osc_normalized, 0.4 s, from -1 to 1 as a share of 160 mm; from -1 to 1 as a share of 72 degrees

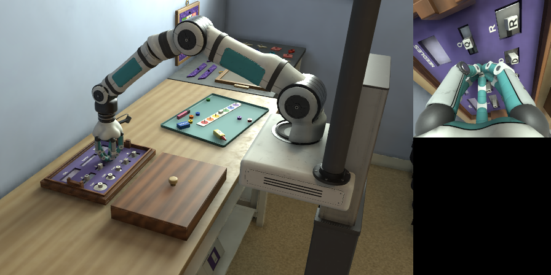R 722 -23 35, 1 2 -100, -31 95 1, 9, tips 0 -12 147, 11 -4 146, 7 10 146, -8 11 146, -13 -4 146. Base. Camera -78 1132 866, 30 -83 -48, -93 -36 4

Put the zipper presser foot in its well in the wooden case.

[0.000, 0.000, 0.000, 0.000, 0.000, 0.000, 0.87, 0.006, -0.087, 0.045, 0.094, 0.000, 0.047, 0.057, 0.064, 0.045, -0.053, 0.099, 0.063, -0.119, -0.037, 0.070, 0.000, 0.000, 0.000]
